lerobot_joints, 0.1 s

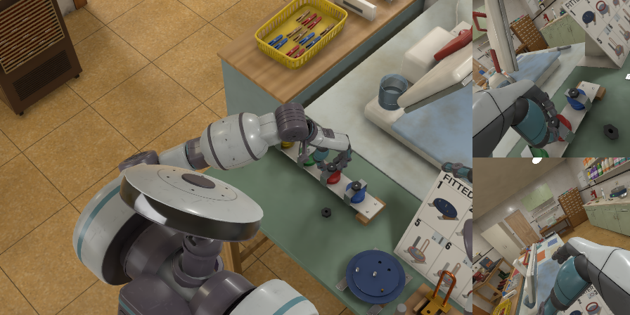R joints 58 75 -7 131 -110 62 -77, 618 -284 1387, 43 77 -47, 87 -50 -2, 119, tips 21 -14 152, 30 130 154, 6 130 155. L joints 49 36 -34 110 41 -74 11, 693 135 893, 1 0 -100, -86 51 -1, 24, tips 21 -35 153, 34 -80 155, 9 -78 155. Torso joints 505. Camera -258 -520 2547, 39 44 -81, 68 -73 -6
{"right_j1.pos": 57.9, "right_j2.pos": 75.2, "right_j3.pos": -7.2, "right_j4.pos": 131.4, "right_j5.pos": -109.6, "right_j6.pos": 61.8, "right_j7.pos": -76.6, "right_grip.pos": 100, "right_thumb_x.pos": 21.3, "right_thumb_y.pos": -13.6, "right_thumb_z.pos": 151.9, "right_index_x.pos": 29.9, "right_index_y.pos": 129.6, "right_index_z.pos": 153.6, "right_middle_x.pos": 5.7, "right_middle_y.pos": 130.2, "right_middle_z.pos": 154.5, "left_j1.pos": 49.4, "left_j2.pos": 36.0, "left_j3.pos": -34.5, "left_j4.pos": 109.7, "left_j5.pos": 41.4, "left_j6.pos": -73.8, "left_j7.pos": 10.9, "left_grip.pos": 20, "left_thumb_x.pos": 20.6, "left_thumb_y.pos": -34.9, "left_thumb_z.pos": 153.1, "left_index_x.pos": 33.6, "left_index_y.pos": -80.2, "left_index_z.pos": 154.9, "left_middle_x.pos": 9.1, "left_middle_y.pos": -77.9, "left_middle_z.pos": 154.6, "t1.pos": 504.7}

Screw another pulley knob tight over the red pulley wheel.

{"right_j1.pos": 57.8, "right_j2.pos": 75.3, "right_j3.pos": -7.1, "right_j4.pos": 131.5, "right_j5.pos": -109.6, "right_j6.pos": 61.8, "right_j7.pos": -76.6, "right_grip.pos": 100, "right_thumb_x.pos": 21.2, "right_thumb_y.pos": -13.5, "right_thumb_z.pos": 151.9, "right_index_x.pos": 30.0, "right_index_y.pos": 129.5, "right_index_z.pos": 153.6, "right_middle_x.pos": 5.7, "right_middle_y.pos": 130.2, "right_middle_z.pos": 154.5, "left_j1.pos": 49.4, "left_j2.pos": 35.9, "left_j3.pos": -34.6, "left_j4.pos": 109.9, "left_j5.pos": 41.2, "left_j6.pos": -74.0, "left_j7.pos": 11.1, "left_grip.pos": 21, "left_thumb_x.pos": 21.0, "left_thumb_y.pos": -32.7, "left_thumb_z.pos": 153.0, "left_index_x.pos": 33.6, "left_index_y.pos": -81.2, "left_index_z.pos": 154.9, "left_middle_x.pos": 9.1, "left_middle_y.pos": -75.9, "left_middle_z.pos": 154.6, "t1.pos": 504.6}
